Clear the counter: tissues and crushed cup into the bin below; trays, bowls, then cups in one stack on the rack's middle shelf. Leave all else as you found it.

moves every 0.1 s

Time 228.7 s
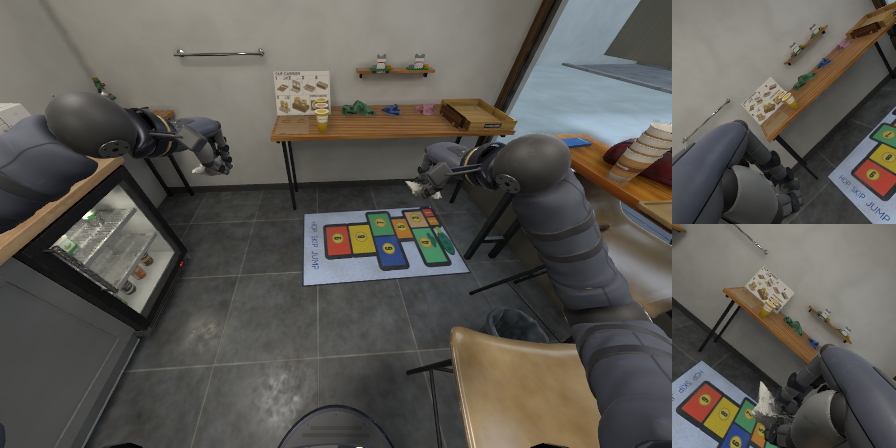C545 R546571353492593537481462591013t513524626i521551626m504554627r488547622l472549609e607590287 L440561358508593537480538409003t517468624i520456624m504445626r487449621l472451609e370555274 E500545

B576498474
B576498475
B577498475
B576498474
B576497474
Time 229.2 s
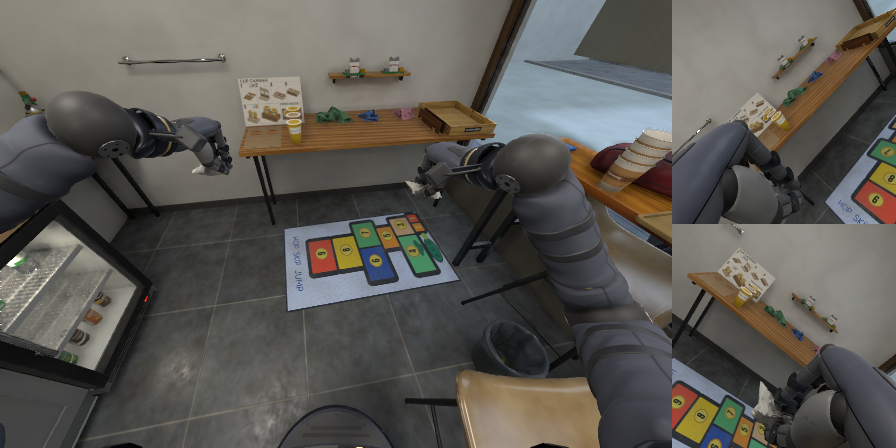C545 R546571353492593537481462591013t513524626i521551626m504554627r488547622l472549609e607590287 L440561358508593537480538409003t517468624i520456624m504445626r487449621l472451609e370555274 E500545

B575498475
B574498477
B572498477
B571498475
B569498478
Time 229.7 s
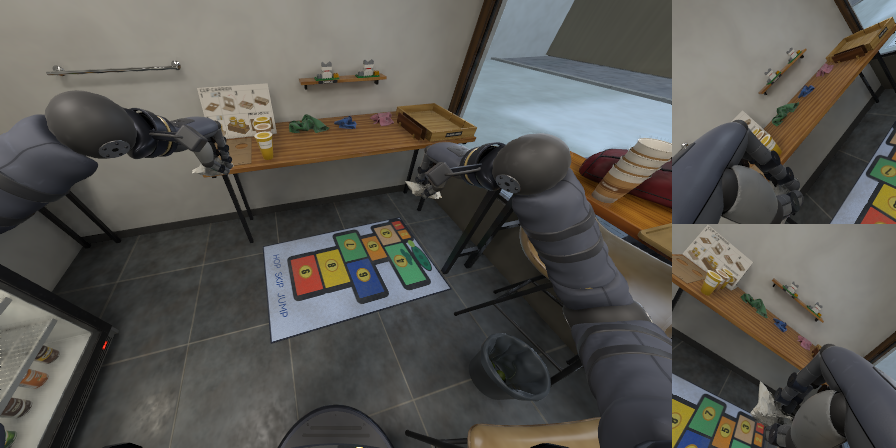C545 R546571353492593537481462591013t513524626i521551626m504554627r488547622l472549609e607590286 L440561358508593537480538409003t517468624i520456624m504445626r487449621l472451609e370555274 E500545

B567498478
B564498479
B562498480
B559498481
R500500499 L499499498 B556499483
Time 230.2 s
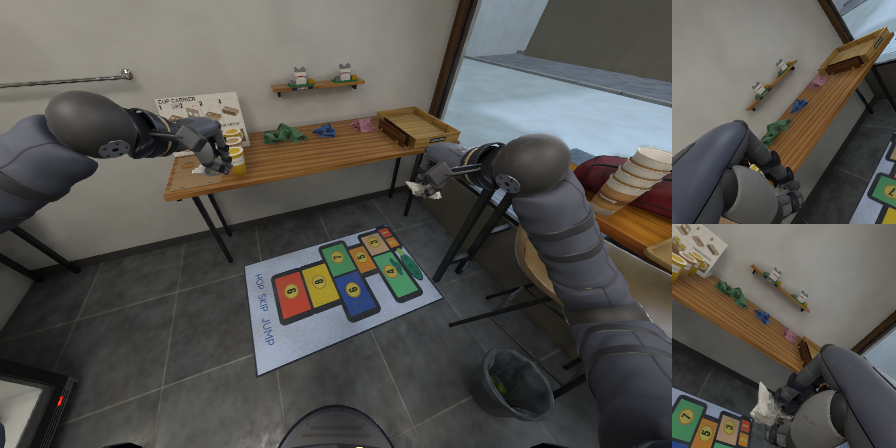C545 R546571353492593537481462591013t513524626i521551626m504554627r488547622l472549609e607590286 L440561358508593537480538409003t517468624i520456624m504445626r487449621l472451609e370555274 E500545

B552499484
B549499484
B545499484
R500499499 B541499487
L501500499 B537499488
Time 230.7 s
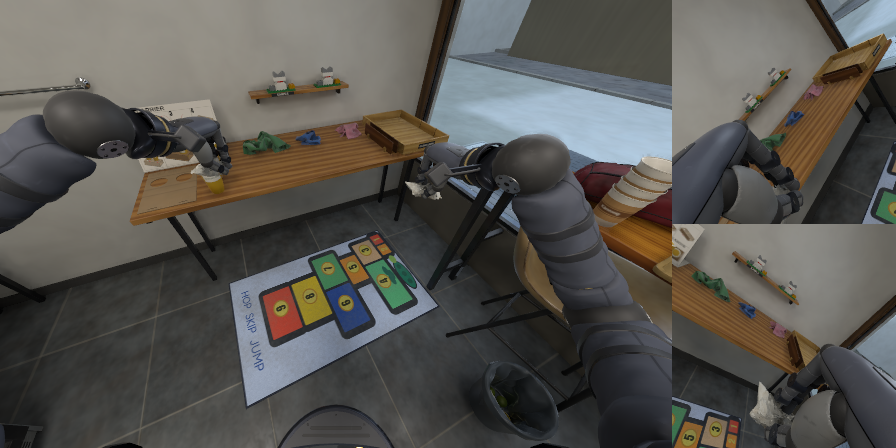C545 R546571353492593537481463591013t513524626i521551626m504554627r488547622l472549609e607590286 L440561358508593537480537409003t517468624i520456624m504445626r487449621l472451609e370555274 E500545

B534499489
B529499491
B524499493
B520499495
B516500496
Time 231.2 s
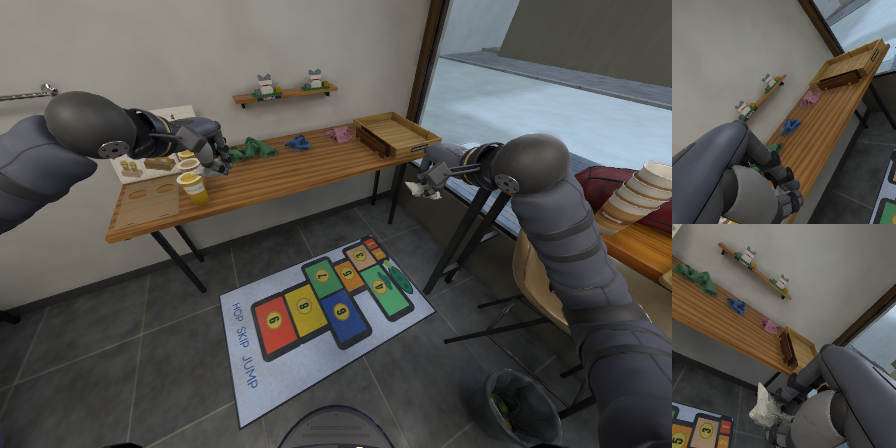C545 R546571353492593537481463591013t513524626i521551626m504554627r488547622l472549609e607590286 L440561358508593537480537409003t517468624i520456624m504445626r487449621l472451609e370555274 E500545

B511500497
B506500498
hold
hold
hold
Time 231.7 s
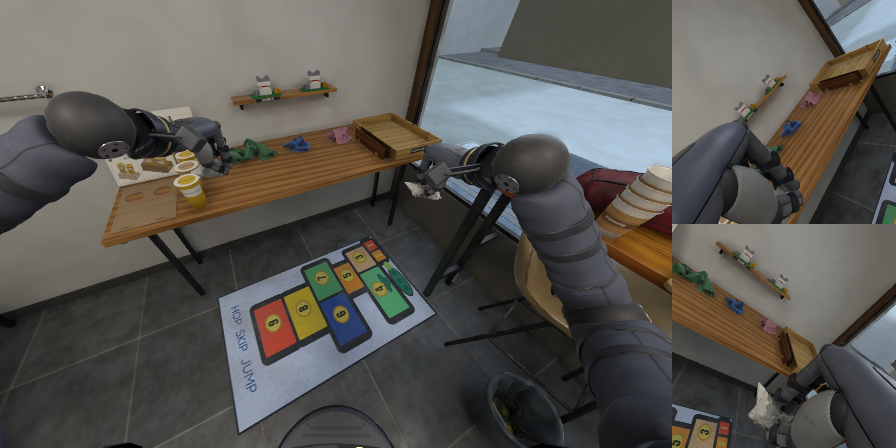C545 R546571353492593537481462591013t513524626i521551626m504554627r488547622l472549609e607591287 L440561358508593537480538409003t517468624i520456624m504445626r487449621l472451609e370555274 E500545

hold
L500500501
hold
hold
hold
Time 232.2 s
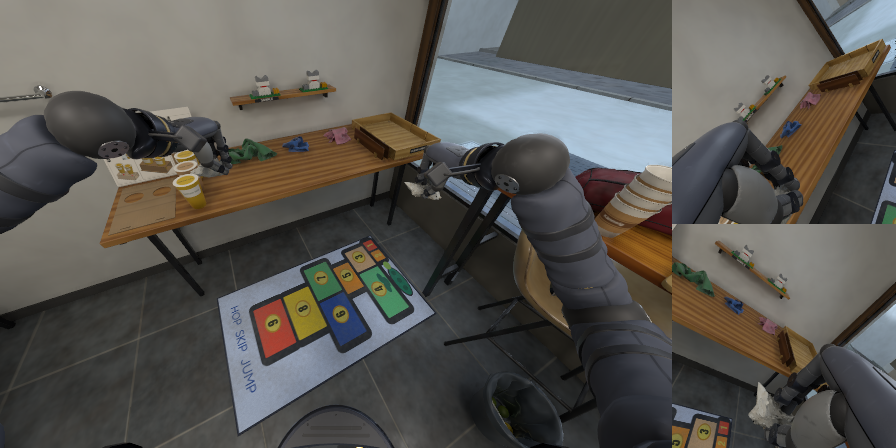C545 R546571353492593537481462591013t513524626i521551626m504554627r488547622l472549609e607590287 L440561358508593537480538409003t517468624i520456624m504445626r487449621l472451609e370555274 E500545

hold
B501500498
B504500492
B508500485
B512500478
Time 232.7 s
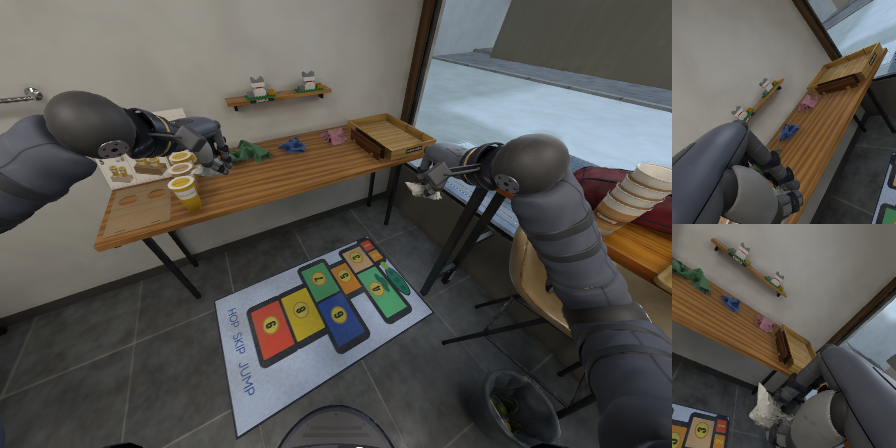C545 R546571353492593537481462591013t513524626i521551626m504554627r488547622l472549609e607591287 L440561358508593537480538410003t517468624i520456624m504445626r487449621l472451609e370555275 E500545

L502501502 B516500472
R502501501 B520499466
B523499460
L501500501 B525499455
B528499449
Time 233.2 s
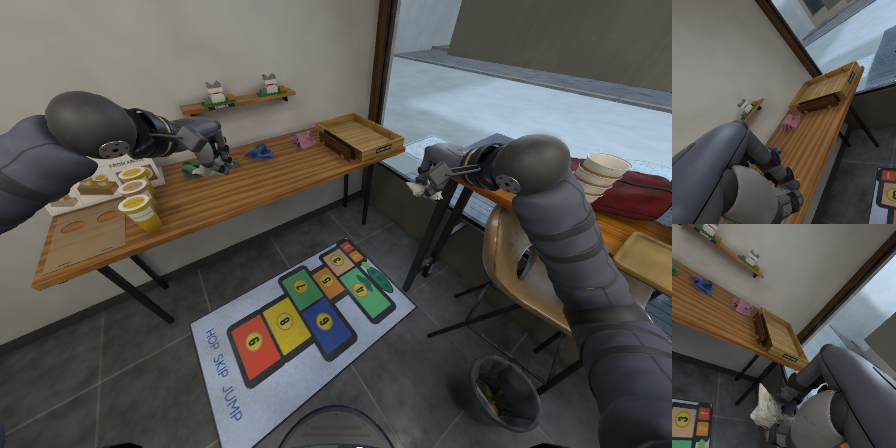C545 R546571353492593537481462591013t513524626i521551626m504554627r488547622l472549609e607591287 L440561358508593537480538409003t517468624i520456624m504445626r487449621l472451609e370555274 E500545

B532498443
L501500501 B535498437
B537498433
R502500501 B538498429
L502500500 B540497425
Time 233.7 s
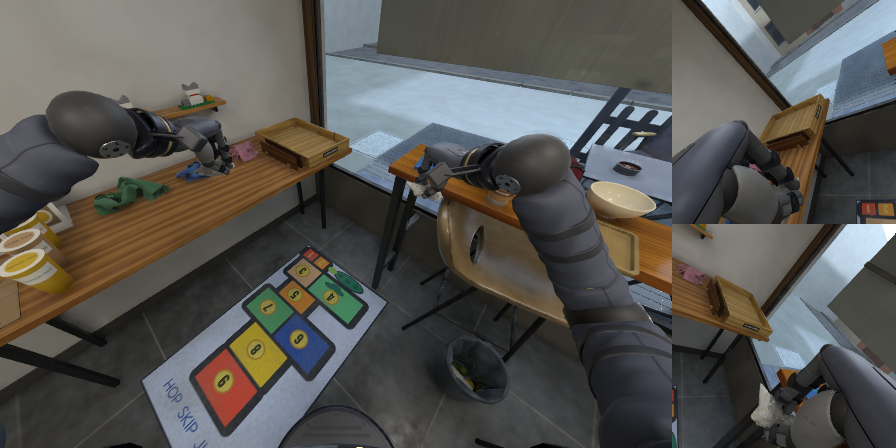C545 R546571353492593537481462591013t513524626i521551626m504554627r488547622l472549609e608590286 L440561358508593537480538409003t517468624i520456624m504445626r487449621l472451609e371555274 E500545

L502499499 B542497421
B544497420
B545496418
B546496415
B546496415
